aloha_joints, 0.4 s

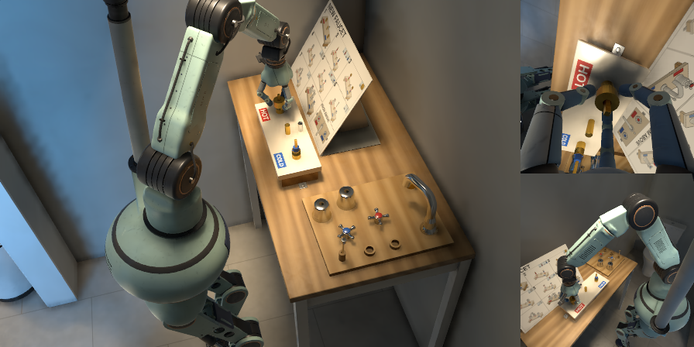R joints -43 28 103 -7 43 60, 352 336 104, 0 0 -100, 98 -21 0, 40, tips 0 -28 146, 25 14 147, -24 14 146. Torso joints 292. Base. Camera 14 -988 1323, 12 65 -75, 96 -28 -9
[-0.750, 0.495, 1.806, -0.121, 0.759, 1.046, 0.28, 0.000, -0.028, 0.146, 0.025, 0.014, 0.147, -0.024, 0.014, 0.146, 0.292, 0.000, 0.000, 0.000]

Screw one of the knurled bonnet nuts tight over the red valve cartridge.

[-0.747, 0.492, 1.806, -0.110, 0.761, 0.094, 0.28, 0.000, -0.028, 0.146, 0.024, 0.013, 0.147, -0.024, 0.014, 0.146, 0.292, 0.000, 0.000, 0.000]
